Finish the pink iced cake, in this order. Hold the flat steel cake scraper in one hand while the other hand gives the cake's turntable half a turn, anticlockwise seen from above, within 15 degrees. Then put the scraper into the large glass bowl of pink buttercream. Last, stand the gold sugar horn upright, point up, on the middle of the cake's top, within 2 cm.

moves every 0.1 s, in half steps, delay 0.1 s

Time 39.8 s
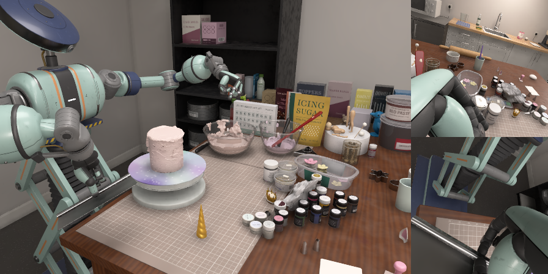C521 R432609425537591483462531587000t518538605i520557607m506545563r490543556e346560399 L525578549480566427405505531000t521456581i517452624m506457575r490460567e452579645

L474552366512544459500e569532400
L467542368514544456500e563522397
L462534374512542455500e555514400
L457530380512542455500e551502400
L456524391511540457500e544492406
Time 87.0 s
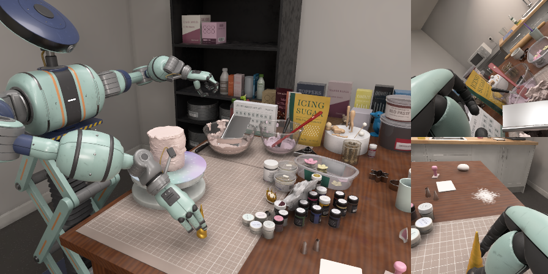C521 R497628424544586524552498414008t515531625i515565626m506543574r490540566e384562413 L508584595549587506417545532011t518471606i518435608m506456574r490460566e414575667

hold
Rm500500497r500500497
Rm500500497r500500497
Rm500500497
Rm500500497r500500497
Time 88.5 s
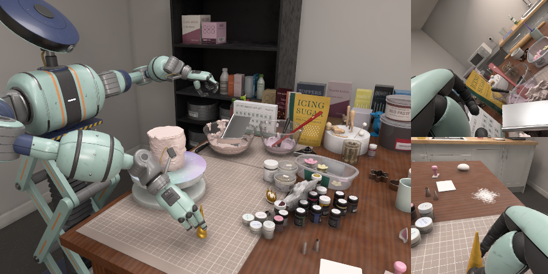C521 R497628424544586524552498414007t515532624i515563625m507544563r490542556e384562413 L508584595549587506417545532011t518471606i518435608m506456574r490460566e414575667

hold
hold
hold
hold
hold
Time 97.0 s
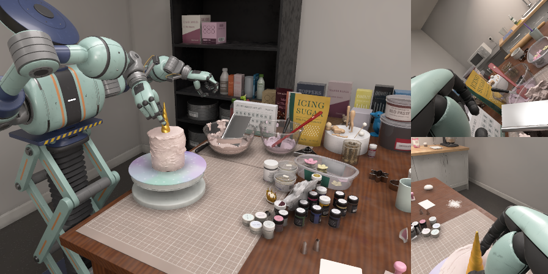C521 R468577485550587501505498400015t514527624i515569625m507544564r490542556e396521445 L508584595549587506417545532011t518471606i518435608m506456574r490460566e414575667

Ri500506500m500500506r500499505
Ri500502500m500500506r500499505
Rr500499505
hold
hold
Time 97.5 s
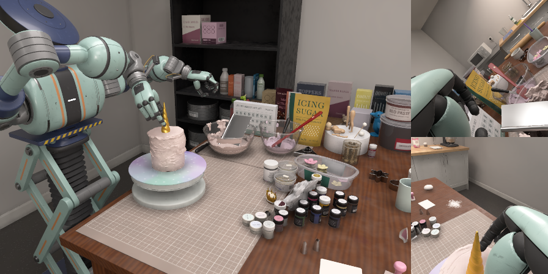C521 R468577485550587501505498400028t515517624i515576625m507544573r490540565e396521445 L508584595549587506417545532011t518471606i518435608m506456574r490460566e414575667

R496498503m500500501
hold
hold
hold
hold
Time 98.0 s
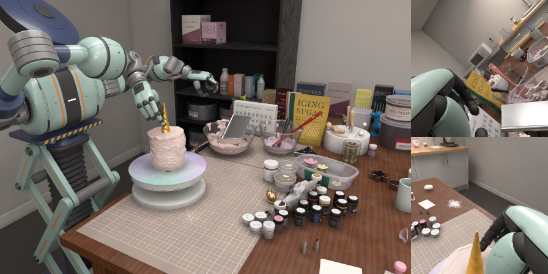C521 R468577485550586501505498400028t515517624i515576625m507544574r490540566e396521445 L508584595549587506417545532011t518471606i518435608m506456574r490460566e414575667

hold
hold
hold
hold
hold
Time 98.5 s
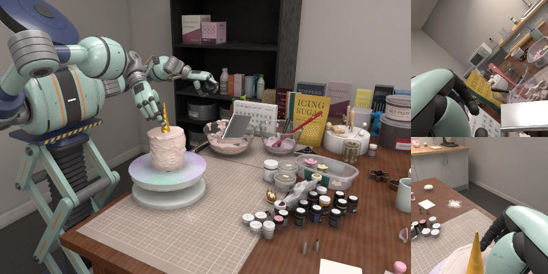C521 R468577485550586501505498400028t515517624i515576625m507544574r490540566e396521445 L508584595549587506417545532011t518471606i518435608m506456574r490460566e414575667

R486480502t500499500i500501500
R475460502t500496500i500505500
R466444502t500492500i500508500
R461436499t500489500i500510500e467466496
R449428487500504500500t500489500i500510500e444448496
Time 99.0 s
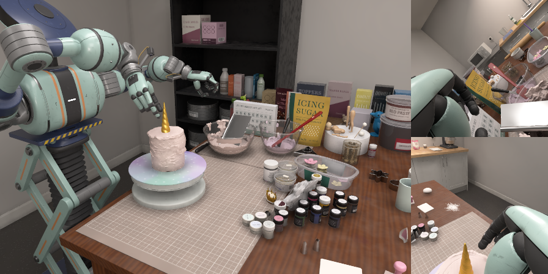C521 R463569485550586501505498400036t515512624i515582625m507544574r490540566e392517445 L508584595549587506417545532011t518471606i518435608m506456574r490460566e414575667

R437424470500508500500i500507500e426440494
R429434449499514502500e416448487
R427448430497518501500e418464477
R429460420497520501500e428486464
R432464418497522501500e441502457
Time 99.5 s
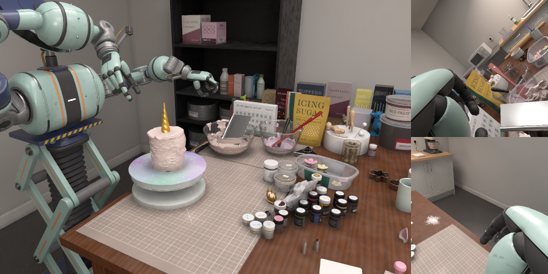C521 R447552472550586494494497400049t515503624i515590625m507544574r490540566e370502442 L507584595549587506417545532011t518471606i518435608m506456574r490460566e414575667

R434466419497522501500e446510455
R436468424499520502500e451512457
R446474440499516502500
R461480455497512501500
R479490479497508501500
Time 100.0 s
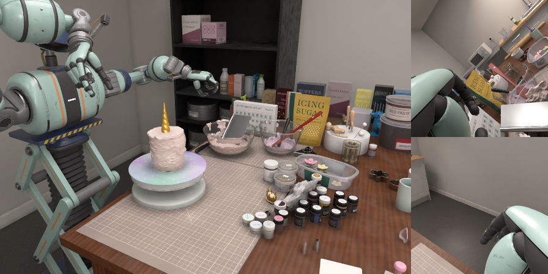C521 R432545452548587485477496403050t515503624i515590625m507544574r490540566e352502432 L507583595549587506417545532011t518471606i518435608m506456574r490460566e414574667

hold
hold
hold
hold
hold
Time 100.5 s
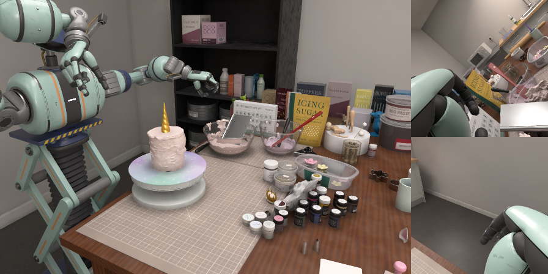C521 R430544450547587483475495403050t515503624i515590625m507544574r490540566e350502431 L508584595549587506417545532011t518471606i518435608m506456574r490460566e414574667

hold
hold
hold
hold
hold
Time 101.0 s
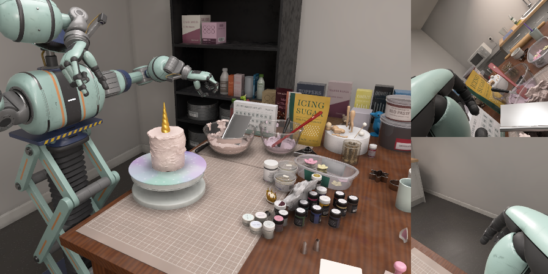C521 R430544450547587483475495403050t515503624i515590625m507544574r490540566e350502431 L508584595549587506417545532011t518471606i518435608m506456574r490460566e414574667

hold
hold
hold
R497498501
hold
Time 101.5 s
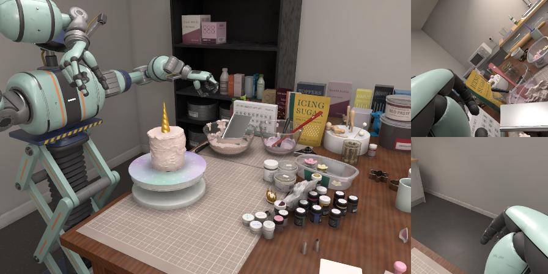C521 R430544450547587483475495403050t515503624i515590625m507544574r490540566e350502431 L508584595549587506417545532011t518471606i518435608m506456574r490460566e414574667

hold
hold
hold
hold
hold
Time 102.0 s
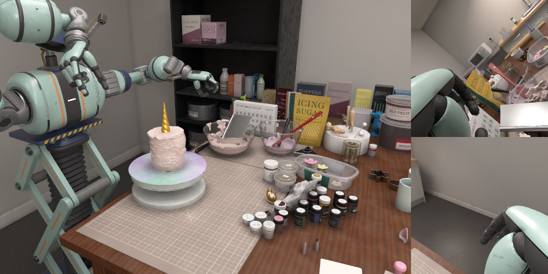C521 R430544450547587483475495403050t515503624i515590625m507544574r490540566e350502431 L508584595549587506417545532011t518471606i518435608m506456574r490460566e414574667

hold
hold
hold
hold
hold
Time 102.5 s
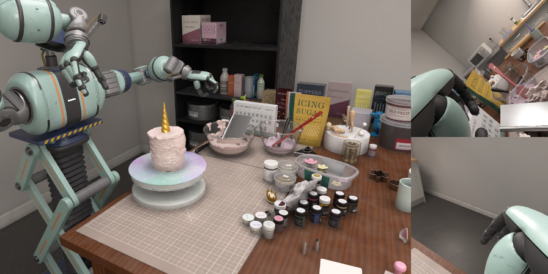C521 R430544450547587483475495403050t515503624i515590625m507544574r490540566e350502431 L508584595549587506417545532011t518471606i518435608m506456574r490460566e414574667

done
